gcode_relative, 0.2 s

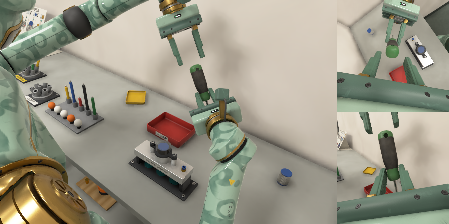R 538 -112 285, 55 83 1, 78 -52 36, 27. L 540 -44 370, 3 -54 -84, -81 48 -34, 50. Base. Camera 80 -455 614, 57 60 -57, 75 -66 5

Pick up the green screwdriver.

T1 G91 G1 X0.0 Y0.0 Z0.0 A0.0 B0.0 C0.0 S16.9
T2 G91 G1 X0.1 Y-13.3 Z-14.7 A-0.2 B2.0 C2.8 S50.0
